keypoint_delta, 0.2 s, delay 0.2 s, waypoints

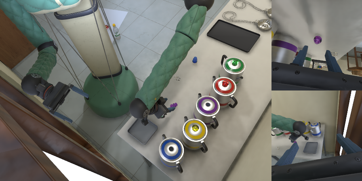R -353 700 349, 86 30 -42, -43 -5 -90, 110. L 9 915 435, 58 72 38, -55 -1 84, 50. Camera 981, -14 86 49, 99 16 0

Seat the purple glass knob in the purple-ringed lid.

R500500500501501500501500500 L506517505501502497502499498
